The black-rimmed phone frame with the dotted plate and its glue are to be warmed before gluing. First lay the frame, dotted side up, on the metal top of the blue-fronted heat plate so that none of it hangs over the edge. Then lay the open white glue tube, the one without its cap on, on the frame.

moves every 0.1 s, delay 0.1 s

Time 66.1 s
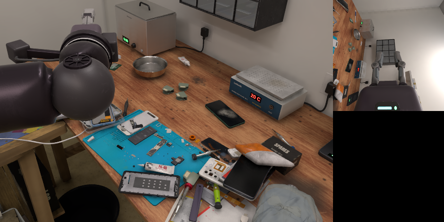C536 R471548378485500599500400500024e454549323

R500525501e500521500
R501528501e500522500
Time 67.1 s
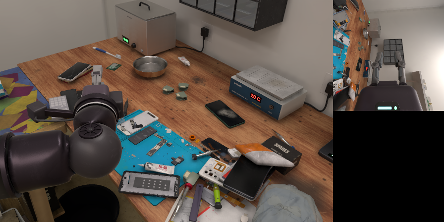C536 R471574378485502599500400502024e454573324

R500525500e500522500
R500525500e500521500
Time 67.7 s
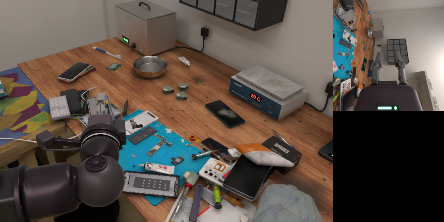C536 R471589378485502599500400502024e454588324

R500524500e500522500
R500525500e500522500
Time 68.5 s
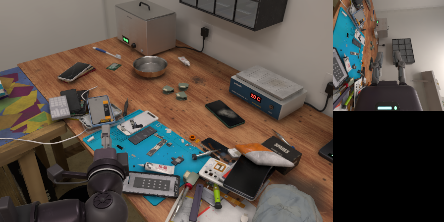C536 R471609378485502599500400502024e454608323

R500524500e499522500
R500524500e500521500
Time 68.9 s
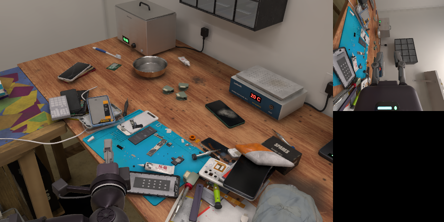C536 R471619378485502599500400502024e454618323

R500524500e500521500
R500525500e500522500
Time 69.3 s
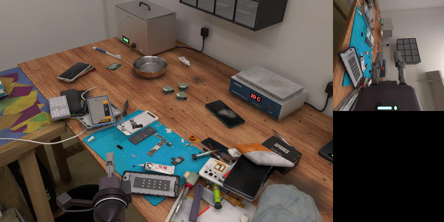C536 R471629378485502599500400502024e454628323

R500519500e500522500
R500515500e500518500
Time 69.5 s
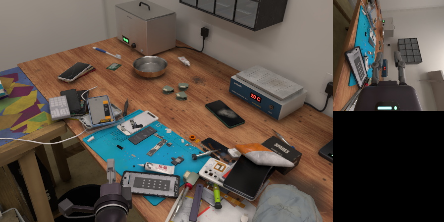C536 R471634378485501599500400501024e454633323

R500511500e500512500
R500507500e500507500
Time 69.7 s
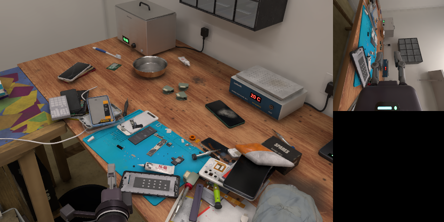C536 R471638378485500599500400500024e454638323

R500504500e500504500
hold
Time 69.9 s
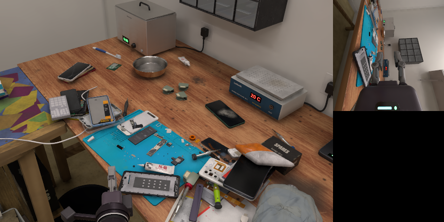C536 R471639378485500599500400500024e454639323

hold
hold
R500504501e500505500
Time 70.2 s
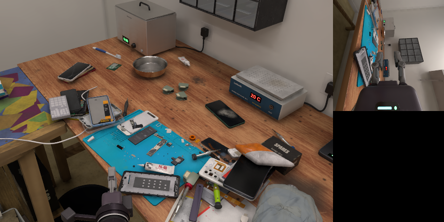C536 R471640378485500599500400500024e454640323

R500512501e500512500
R500520500e500519500
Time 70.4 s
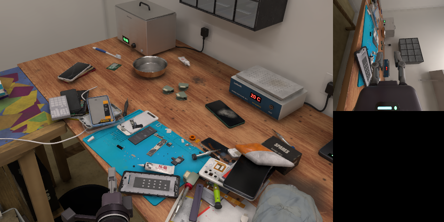C536 R471641378485500599500400500024e454640324

R500525500e500522500
R500528500e500522500
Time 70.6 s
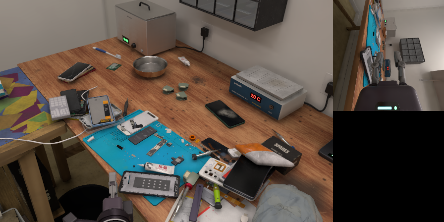C536 R471646378485500599500400501024e454644324

R500528500e500522500
R501525500e500521500
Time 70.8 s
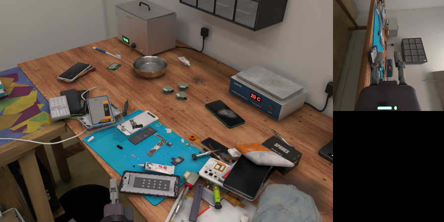C536 R471652378485502599500400502024e454649324

R501524500e500521500
R500523500e500521500
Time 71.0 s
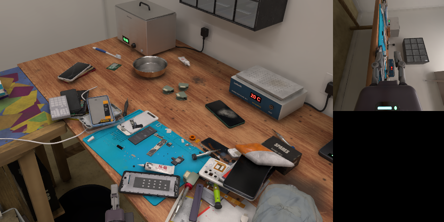C536 R471657378485502599500400502024e454654324

R499519500e499521500
R500512500e500515500
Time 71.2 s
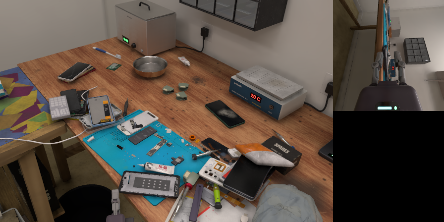C536 R471661378485501599500400501024e454659324

hold
hold
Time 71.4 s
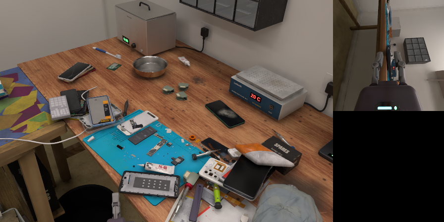C536 R471663378485500599500400500024e454663324

hold
hold
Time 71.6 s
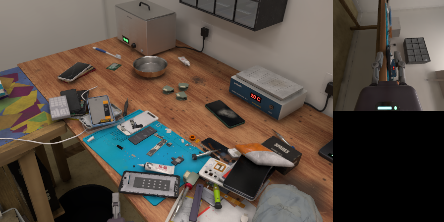C536 R471663378485500599500400500024e454663324

R500500505
R501499511
R502499514500499500500
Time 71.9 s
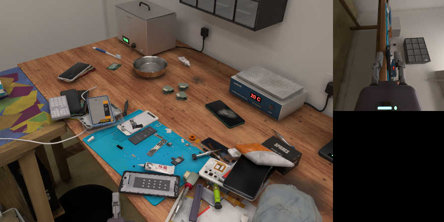C536 R471663379485500599500400500024e454663324

R502500513
R501500511500499500500
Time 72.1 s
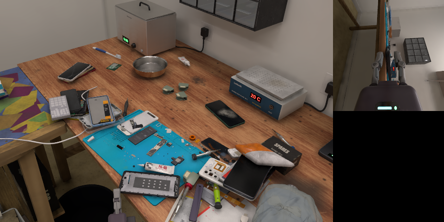C536 R471663382484500599500400500024e455663327

R501499507
R500500504
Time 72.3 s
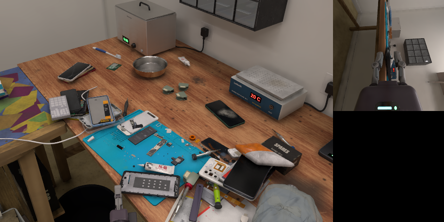C536 R472663385483500599500400500024e456663329

R500500501
hold
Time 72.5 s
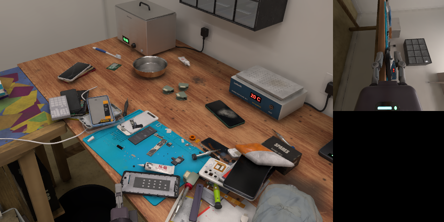C536 R472663386483500599500400500024e456663330

R500500500500500500476
hold
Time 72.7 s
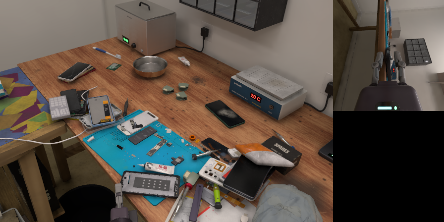C536 R472663385483500599500400500024e456663330

hold
hold
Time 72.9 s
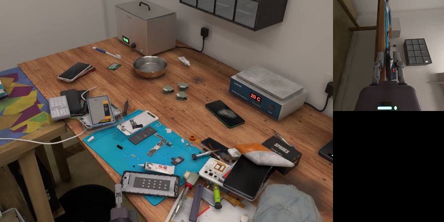C536 R472663386483500599500400500015e456663330

hold
hold
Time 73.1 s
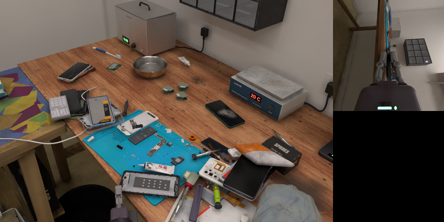C536 R472663386483500599500400500008e456663330

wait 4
R500498500
R500495500e500495500
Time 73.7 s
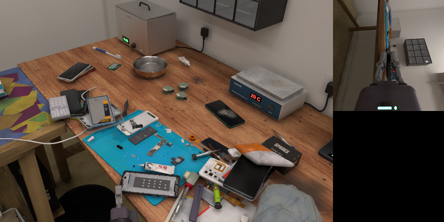C536 R472663386483500599500400500008e456663330

R500490500e500490500
R500484500e500485500
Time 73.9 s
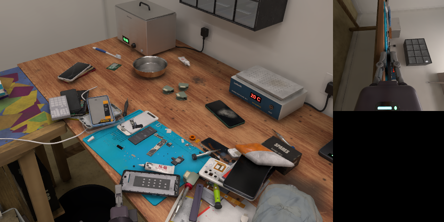C536 R472662386483500599501400500008e456662330

R500479500e500481500
R500475500e500478500
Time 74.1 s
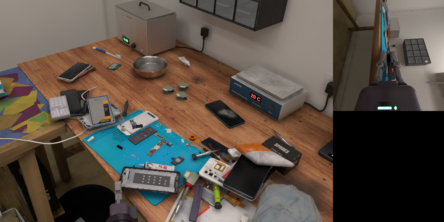C536 R472658386483500599501400500008e456659330

R500472500500500499500e500478500
R500472500e500478500
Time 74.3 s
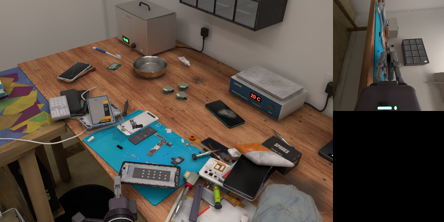C536 R472652386483499599501400499008e456654330

R500473500e500478500
R500474500e500479500
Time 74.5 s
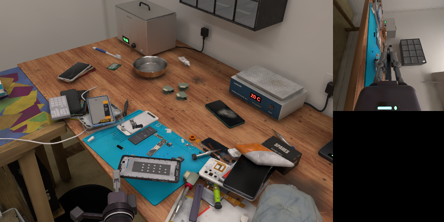C536 R472647386483498599500400498008e456649330

R500475500e500479500
R500475500e500478500
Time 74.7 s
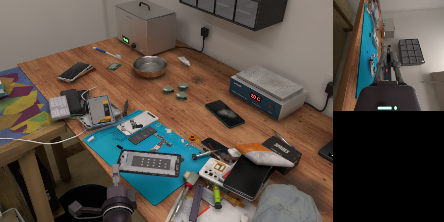C536 R472642386483498599500400498008e456644330

R500475500e500479500
R500475500e500478500
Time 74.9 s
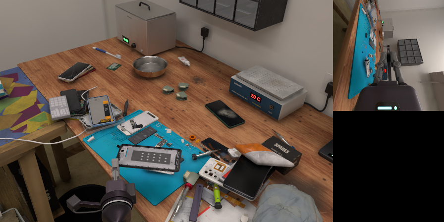C536 R472637386483498599500400498008e456639330

R500474500e500478500
R500475500e500479500
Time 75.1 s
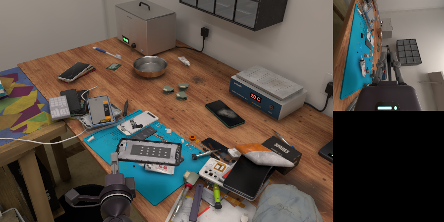C536 R472632386483498599500400498008e456634330

R500475500e500479500
R500475500e500478500
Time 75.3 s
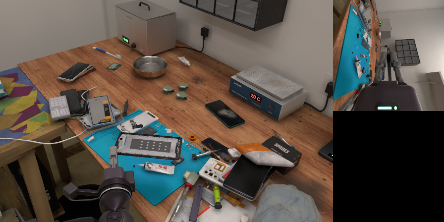C536 R472627386483498599500400498008e456629330

R500474500e500478500
R500474500e500478500
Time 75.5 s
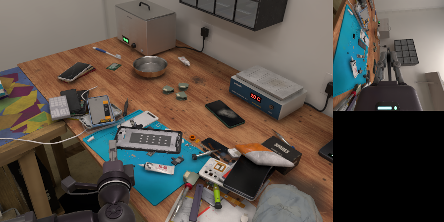C536 R472622386483498599500400498008e456624330

R500475500e500478500
R500477500e500479500
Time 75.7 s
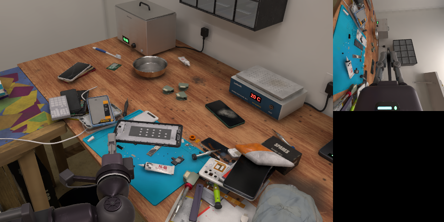C536 R472617386483498599500400498008e456619330

R500479500e500478500
R500484500e500482500
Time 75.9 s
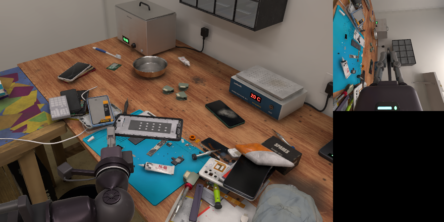C536 R472612386483499599500400499008e456614330

R500491500e500490500
hold
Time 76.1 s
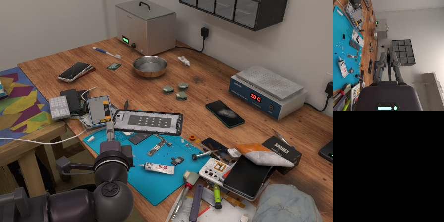C536 R472609385483500599500400500008e456610330

hold
hold
hold
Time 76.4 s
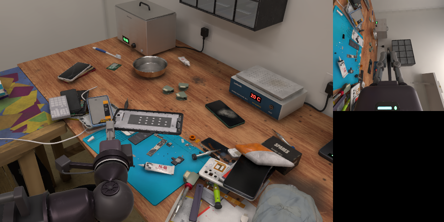C536 R472609386483500599500400500008e456609330

R507499508501502500500
R515499517501504500500
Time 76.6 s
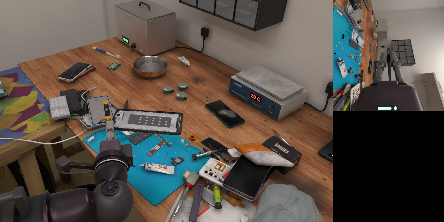C536 R472609386484500599500400500008e456609330

R523500527500505500500
R529501534500507500500
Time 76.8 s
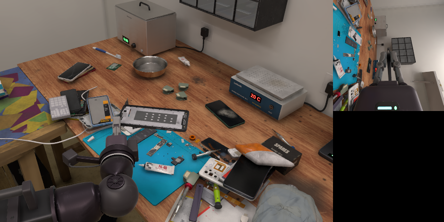C536 R476609391487500599500400500008e458609333

R534502540499509501500
R539503544498510501500
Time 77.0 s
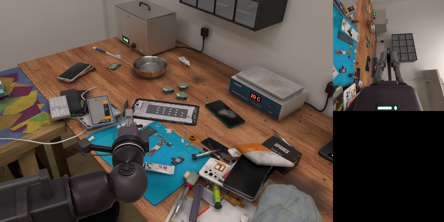C536 R483609399493500600501400500008e462609339

R539506545497510501500
R539508546496511502500
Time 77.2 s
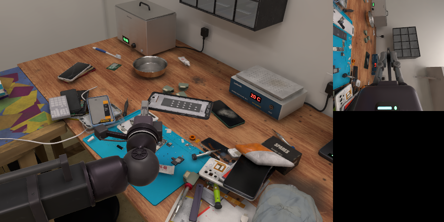C536 R491610409500502600502400502008e467609348

R539510545494511502500
R539512545493510502500
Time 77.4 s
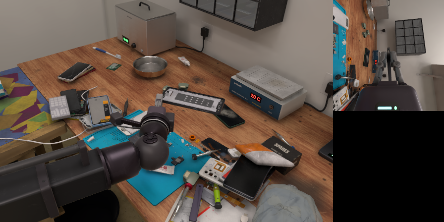C536 R500612419508506600504400506008e473609357

R539513545493510503500
R539514545493511503500
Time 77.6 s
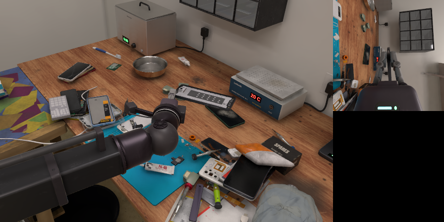C536 R508615429515511598507401510008e478609366

R539514545493511503500
R539514545492510504500
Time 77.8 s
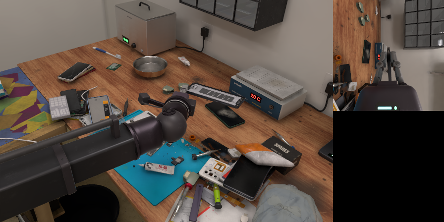C536 R517618439522517596510402515008e483609376

R538512544493510504500
R538510544494510504500
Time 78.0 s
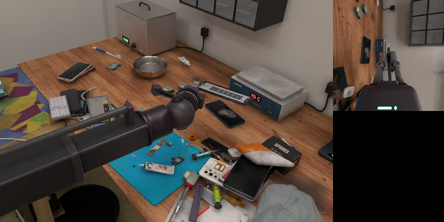C536 R525621449529523593515403519008e489609387

R539508546495510503500
R540506545496511502500
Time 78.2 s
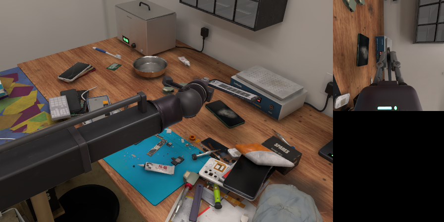C536 R534623459535527590519404522008e495609398

R539503545497511501500
R539502546498510501500
